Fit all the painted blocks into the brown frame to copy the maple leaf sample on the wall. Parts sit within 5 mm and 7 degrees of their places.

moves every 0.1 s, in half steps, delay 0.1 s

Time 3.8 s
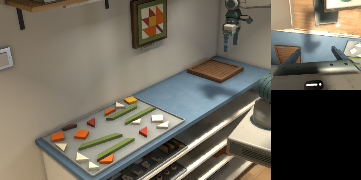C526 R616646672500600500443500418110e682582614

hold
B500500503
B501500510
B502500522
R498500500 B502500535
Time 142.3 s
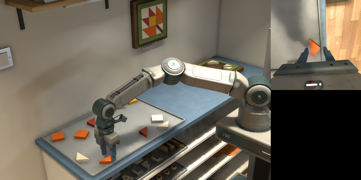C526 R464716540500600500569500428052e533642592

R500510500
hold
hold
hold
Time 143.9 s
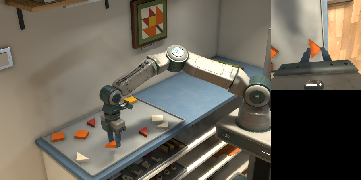C526 R473705558499600500566501425038e542629611

R569500625500512498500
R569502623500512498500
R567500623500514498500
R567500625500514498500
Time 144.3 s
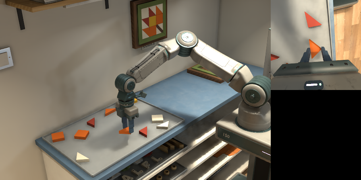C526 R487705583499600499559500420038e556621632

R567500623500516498500
R567500621500516500500
R567500621500516500500
R567500623500516500500
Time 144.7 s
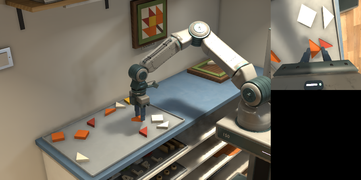C526 R500705608499600499550500413038e574615646

R567500623500518498500
R567500623502518498500
R567500623502518498500
R567500623500518500500
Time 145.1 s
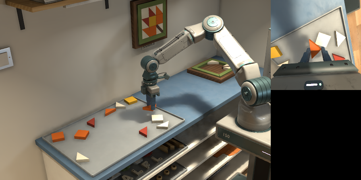C526 R516705637500600500537500407038e592613656

R567500623500518500500
R565500624500518500500
R565500624502516500500
R567502621502516500500
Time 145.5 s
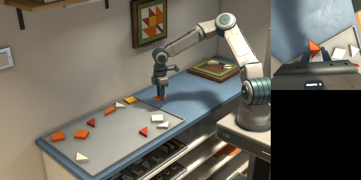C526 R529705662500600500526500403038e609613661

R567500621500516500500
R567502623500518500500
R567502623500516500500
R565502624502516500500
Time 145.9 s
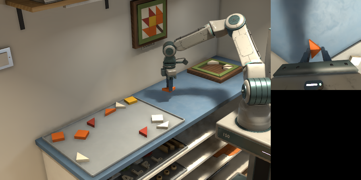C526 R543705687499600499515499401038e622616665

R565500624502514500500
R567500623500514498500
R567500623500512500500
R565502622502512500500
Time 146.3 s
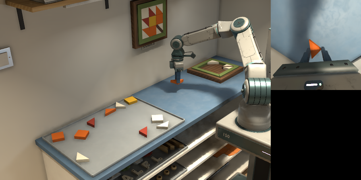C526 R555705709500600499506499400038e628622668

R562502616502510500500
R556500603502508500500
R542500581502506500500
R531500556502504500500
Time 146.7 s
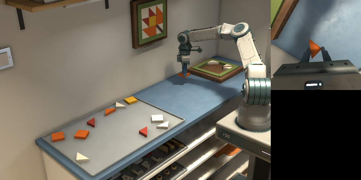C526 R566705731499600499500499400038e629630671

R517500534
hold
R501500504
hold
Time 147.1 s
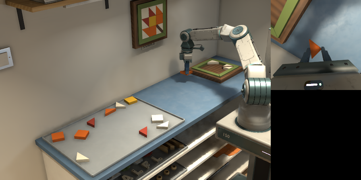C526 R568705735500600500499500400038e629632672

hold
B497500500
B489500500
B477500500
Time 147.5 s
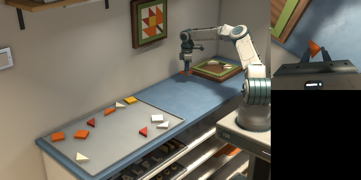C526 R569705736500600500499500400038e630632673

B464500499
B452500499
B443500499
B436500500
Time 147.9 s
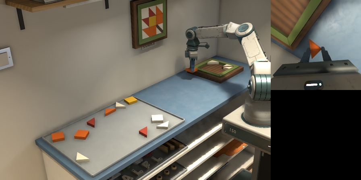C526 R582705748500600500499500400038e643632686

B432500500
B431500500
B432500500
B435500500
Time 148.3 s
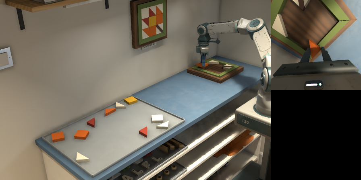C526 R605705770499600500499500400038e663632705

B440500500
B449500500
B460500500
B472500500
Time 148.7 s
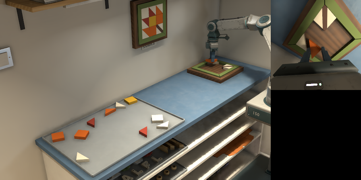C526 R618705783499600500499500400038e678632720

B484500500
hold
hold
hold
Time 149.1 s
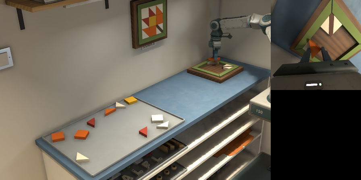C526 R621705785499600500499500400038e681632723

hold
hold
R496508499
R493516497
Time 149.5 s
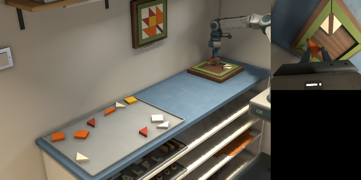C526 R621706785500600500499500400038e681632723

R493518497
R496512499502500500500
R498506500
hold
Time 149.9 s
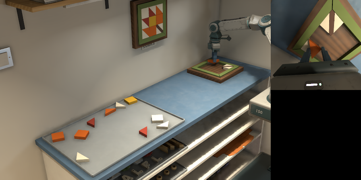C526 R620709785500600501499501400038e681633723

hold
R500510500
R498520500500500498500
R498522502
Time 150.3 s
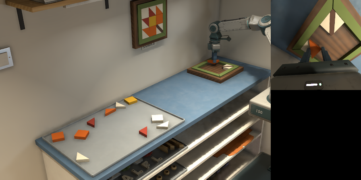C526 R620711785500600500499500400038e680634723

R499514504
R503506504
hold
hold
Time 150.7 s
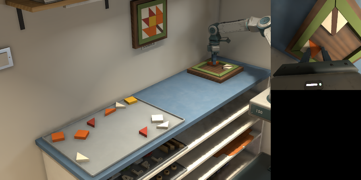C526 R620713786501600501499501400038e680636724

R500500500
R500500500500500500515
hold
hold
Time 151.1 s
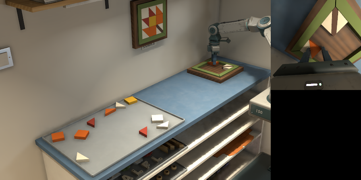C526 R620713786501600501499501400053e680636724

hold
R500498500
R498484500
R495468495
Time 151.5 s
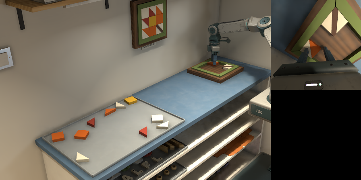C526 R620712786501600501499501400053e679635724

R483462466
R468468434500498500500
R451480402500496500500
R440492386500492500500
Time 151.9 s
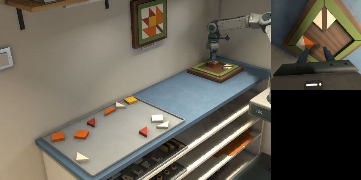C526 R614705774501600501500501400053e681627721

R437498376498490500500
R435500374498490500500
R435500376498490500500
R435500376500488500500
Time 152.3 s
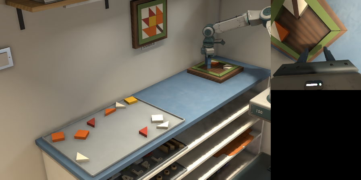C526 R599705746501600501508501400053e678619717

R437500376500488502500
R437500376498486502500
R437502376498486500500
R435500378498486500500
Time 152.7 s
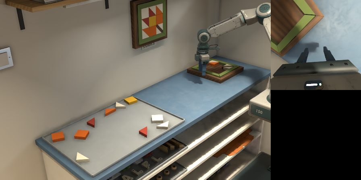C526 R588706724500600501517501401053e669614713

R435500376500486500500
R437500378500484500500
R437502376498484500500
R437502376498484500500
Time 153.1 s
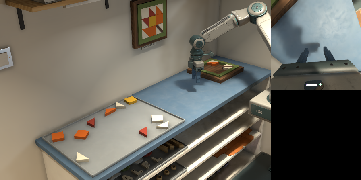C526 R573706695500600500528500404053e655612709

R437500378498484500500
R437500378500484500500
R437500376500486500500
R435500376500486500500
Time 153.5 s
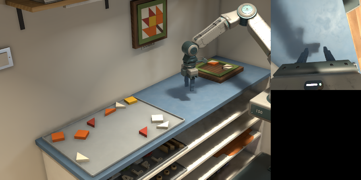C526 R562706673500600501537500407053e637612702

R435500376498486500500
R437502378498486502500
R437502378500486502500
R437502378500486500500
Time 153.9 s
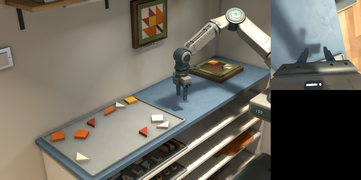C526 R549706648500600500546500411053e619616690

R437502376500488500500
R437502376500488500500
R437500376500490502500
R438500380498490502500
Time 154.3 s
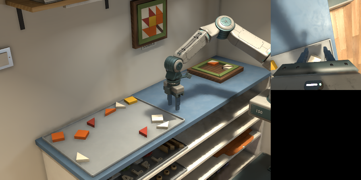C526 R536706623500600500554500416053e603622674

R446502395498492502500
R455502414500494500500
R469500442
R480500463500498502500
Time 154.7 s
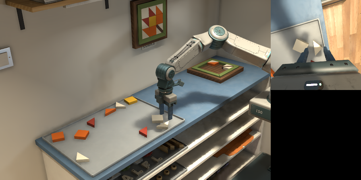C526 R526707604501600500557500418053e593629658

hold
R497500494
hold
hold
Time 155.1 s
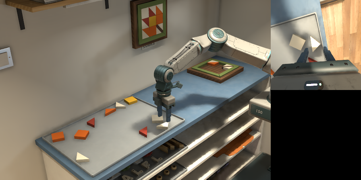C526 R525707602500600500558500418053e592629657

R505512503
R507528505500498498500
R507542505
R504546501
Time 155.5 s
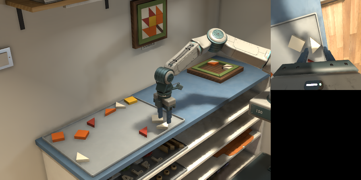C526 R526713603501600500558500419053e592631658

R502536500
R502522500
hold
hold
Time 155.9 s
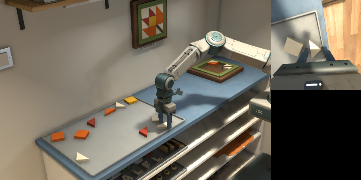C526 R527717603500600500558500419053e591634658

R500500500
hold
R500500500500500500482
hold
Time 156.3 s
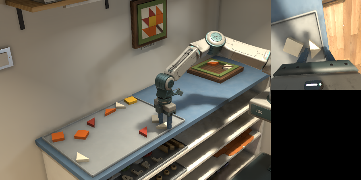C526 R527717603500600500558500419038e591634658

hold
hold
R500498500
R500484500500500500496
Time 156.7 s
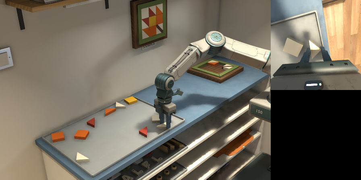C526 R527717603500600500558500419038e591634658

R502466502
R511446517
R524438539500502500500
R545450574500506500500
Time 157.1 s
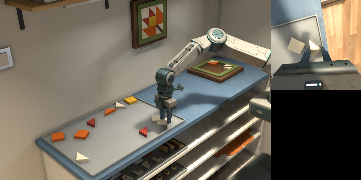C526 R529708606500600500558500419038e595628661

R563474598498508500500
R573492612498510498500
R576498616500512498500
R576498614500514498500
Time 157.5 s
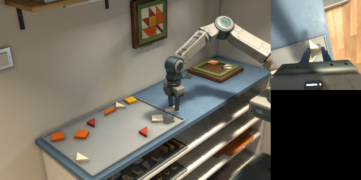C526 R544704631500600499551500414038e609618680

R576500614500516500500
R576500614500516500500
R576500614500516498500
R576500614500516498500
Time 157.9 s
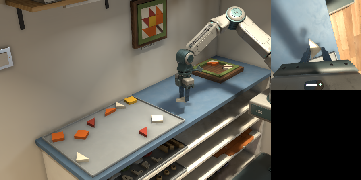C526 R558704651500600499543499410038e627611694

R574500614500518498500
R574500614502518500500
R574500614502518500500
R576502614500518500500
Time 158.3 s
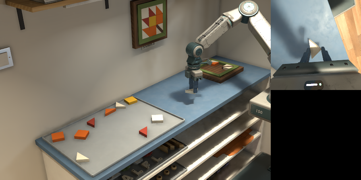C526 R575705678500600500529500404038e647607702

R576500614500518498500
R575500612500518498500e593500525
R573500612500518500500e588504521
R574502614500518500500e586506518
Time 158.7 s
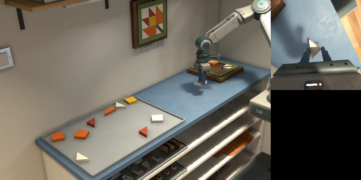C526 R590705701500600499517499401038e667606708

R574500614502516500500
R574500614502516500500
R574500614500514500500e561500499
R576502614500514498500e536482484
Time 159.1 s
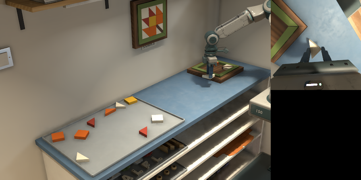C526 R605705725500600499506499400038e682607709

R573502610502512498500e512466474
R563500598502510500500e500470476
R551500581e498482484
R535500556500504500500e499494494
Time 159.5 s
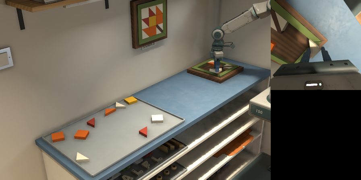C526 R618705743500600499500499400038e683602705

R523500533
R511500517
R505500505
hold
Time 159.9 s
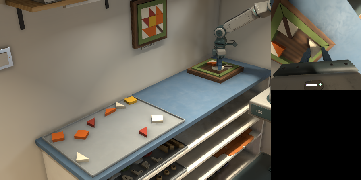C526 R620705746500600499500499400038e684603706

hold
R498510498502502500500
R496518499
R496518499502502500500
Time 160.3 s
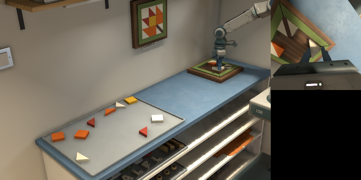C526 R619707746500600500499500400038e683603706

R498512498
R500506498
hold
hold
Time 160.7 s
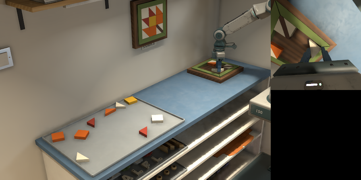C526 R619708746500600501498501400038e683604706

R502504502500498500500
R502506502
R502512502
R500514500
